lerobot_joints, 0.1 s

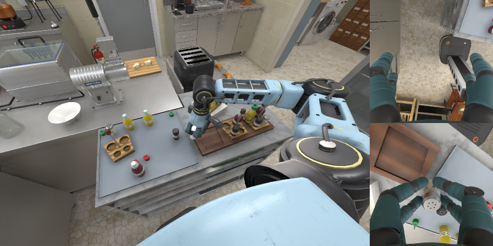R joints 62 71 -71 128 -102 89 125, 374 -249 133, 0 0 -100, -35 94 0, 5, tips 18 -12 128, 19 10 127, -19 22 131, -19 -21 130. L joints 11 120 7 117 -56 92 -64, 357 360 356, 0 0 -100, 0 -100 0, 112, tips 19 66 131, 19 -66 131, -19 -66 131, -19 66 131. Torso joints 801. Base. Head -30 52. Camera 118 -37 614, 53 -31 -79, -50 -87 0
{"right_j1.pos": 61.9, "right_j2.pos": 70.7, "right_j3.pos": -71.0, "right_j4.pos": 128.0, "right_j5.pos": -101.9, "right_j6.pos": 89.1, "right_j7.pos": 125.2, "right_grip.pos": 5, "right_thumb_x.pos": 18.4, "right_thumb_y.pos": -11.9, "right_thumb_z.pos": 128.1, "right_index_x.pos": 18.6, "right_index_y.pos": 9.5, "right_index_z.pos": 127.1, "right_middle_x.pos": -18.6, "right_middle_y.pos": 21.9, "right_middle_z.pos": 130.8, "right_ring_x.pos": -18.6, "right_ring_y.pos": -21.3, "right_ring_z.pos": 130.5, "left_j1.pos": 10.7, "left_j2.pos": 119.7, "left_j3.pos": 6.7, "left_j4.pos": 116.5, "left_j5.pos": -55.7, "left_j6.pos": 92.1, "left_j7.pos": -63.9, "left_grip.pos": 100, "left_thumb_x.pos": 18.6, "left_thumb_y.pos": 66.1, "left_thumb_z.pos": 131.0, "left_index_x.pos": 18.6, "left_index_y.pos": -66.1, "left_index_z.pos": 131.0, "left_middle_x.pos": -18.6, "left_middle_y.pos": -66.1, "left_middle_z.pos": 131.0, "left_ring_x.pos": -18.6, "left_ring_y.pos": 66.1, "left_ring_z.pos": 131.0, "t1.pos": 800.8, "forward.pos": 0.0, "left.pos": 0.0, "turn_left.pos": 0.0, "pan.pos": -29.9, "tilt.pos": 52.1}

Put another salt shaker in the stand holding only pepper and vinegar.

{"right_j1.pos": 64.4, "right_j2.pos": 87.1, "right_j3.pos": -65.7, "right_j4.pos": 130.8, "right_j5.pos": -91.8, "right_j6.pos": 89.8, "right_j7.pos": 109.3, "right_grip.pos": 4, "right_thumb_x.pos": 18.4, "right_thumb_y.pos": -12.0, "right_thumb_z.pos": 128.1, "right_index_x.pos": 18.6, "right_index_y.pos": 9.3, "right_index_z.pos": 126.7, "right_middle_x.pos": -18.6, "right_middle_y.pos": 8.8, "right_middle_z.pos": 126.7, "right_ring_x.pos": -18.6, "right_ring_y.pos": -9.0, "right_ring_z.pos": 126.4, "left_j1.pos": 10.6, "left_j2.pos": 119.7, "left_j3.pos": 6.7, "left_j4.pos": 116.5, "left_j5.pos": -55.7, "left_j6.pos": 92.0, "left_j7.pos": -63.9, "left_grip.pos": 100, "left_thumb_x.pos": 18.6, "left_thumb_y.pos": 66.1, "left_thumb_z.pos": 131.0, "left_index_x.pos": 18.6, "left_index_y.pos": -66.1, "left_index_z.pos": 131.0, "left_middle_x.pos": -18.6, "left_middle_y.pos": -66.1, "left_middle_z.pos": 131.0, "left_ring_x.pos": -18.6, "left_ring_y.pos": 66.1, "left_ring_z.pos": 131.0, "t1.pos": 800.8, "forward.pos": 0.0, "left.pos": 0.1, "turn_left.pos": 0.0, "pan.pos": -29.8, "tilt.pos": 52.0}
